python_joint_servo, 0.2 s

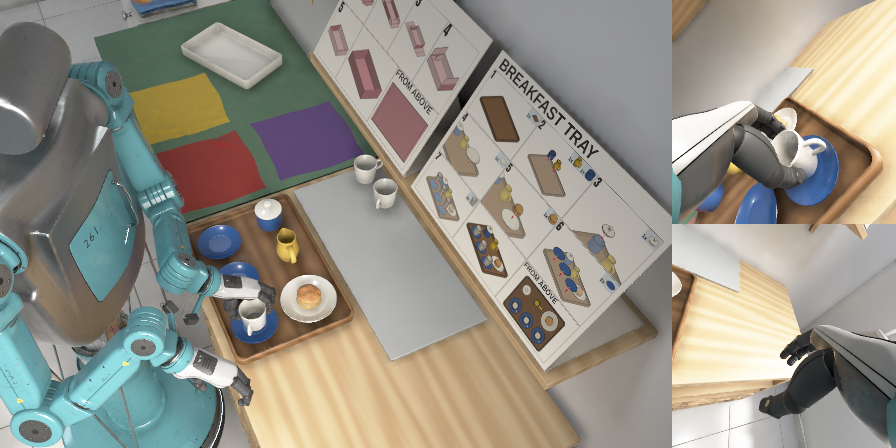R joints 12 18 -13 134 7 -100 24, 415 -219 173, 0 0 -100, 100 -6 0, 66, tips 15 6 124, 22 87 126, 4 87 126. L joints 19 1 -59 101 -33 -100 76, 398 24 69, 13 6 -99, -89 -43 -14, 52, tips 15 -13 124, 22 -80 125, 4 -80 125. Torso joints 361. Base. Camera 746 -767 1392, -12 62 -77, 98 18 -1
right.servo_j([0.206, 0.319, -0.228, 2.331, 0.120, -1.750, 0.425])
right.gripper.move(0.066)
right.move_thumb(0.015, 0.006, 0.124)
right.move_index(0.022, 0.087, 0.126)
right.move_middle(0.004, 0.087, 0.126)
left.servo_j([0.328, 0.010, -1.022, 1.762, -0.582, -1.747, 1.320])
left.gripper.move(0.052)
left.move_thumb(0.015, -0.013, 0.124)
left.move_index(0.022, -0.080, 0.125)
left.move_middle(0.004, -0.080, 0.125)
torso.move(0.361)
base.move(0.000, 0.000, 0.000)

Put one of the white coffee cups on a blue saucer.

right.move_thumb(0.015, 0.007, 0.124)
right.move_index(0.022, 0.088, 0.125)
left.servo_j([0.322, 0.013, -1.021, 1.762, -0.584, -1.742, 1.328])
left.gripper.move(0.037)
left.move_thumb(0.016, -0.030, 0.122)
left.move_index(0.020, -0.069, 0.124)
left.move_middle(0.004, -0.074, 0.124)
